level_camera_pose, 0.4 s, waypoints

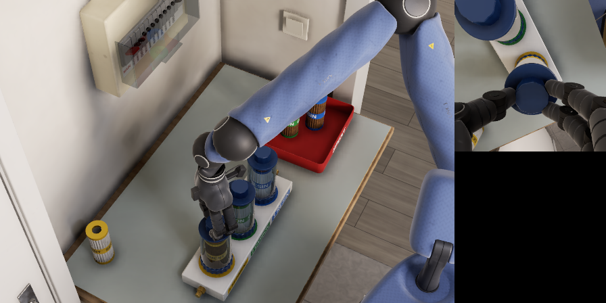R -51 1383 924, 0 100 0, 48 1 -88, 32, tips 0 -28 176, 15 27 178, -15 26 177. Camera 2472, -1 77 63, 100 1 0
R487846481500600500548501412032t500500500i500500500m500500500

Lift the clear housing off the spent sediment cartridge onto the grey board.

R487845480499600501597501477018t500524491i500479493m500483494
